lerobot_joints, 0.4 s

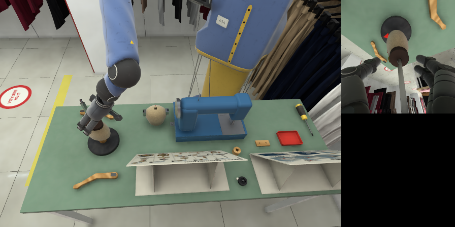R joints 124 13 -140 89 -73 16 150, 890 -253 214, 13 -45 -89, 99 9 10, 91, tips 0 -57 177, 15 56 178, -15 56 178. Torso joints 629. Base. Camera 1094 238 904, -49 -30 -82, -55 83 3
{"j1.pos": 123.7, "j2.pos": 12.9, "j3.pos": -140.2, "j4.pos": 88.8, "j5.pos": -72.9, "j6.pos": 15.9, "j7.pos": 149.6, "grip.pos": 60, "thumb_x.pos": 0.0, "thumb_y.pos": -57.4, "thumb_z.pos": 176.9, "index_x.pos": 15.2, "index_y.pos": 55.8, "index_z.pos": 178.2, "middle_x.pos": -15.2, "middle_y.pos": 55.8, "middle_z.pos": 178.0, "t1.pos": 628.8, "forward.pos": 0.0, "left.pos": 0.0, "turn_left.pos": 0.0}

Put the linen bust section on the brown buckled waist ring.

{"j1.pos": 127.1, "j2.pos": 15.7, "j3.pos": -135.3, "j4.pos": 99.4, "j5.pos": -71.0, "j6.pos": 15.9, "j7.pos": 152.0, "grip.pos": 61, "thumb_x.pos": 0.0, "thumb_y.pos": -58.2, "thumb_z.pos": 176.9, "index_x.pos": 15.2, "index_y.pos": 56.7, "index_z.pos": 178.1, "middle_x.pos": -15.2, "middle_y.pos": 56.8, "middle_z.pos": 177.9, "t1.pos": 630.6, "forward.pos": 0.0, "left.pos": 0.0, "turn_left.pos": 0.0}
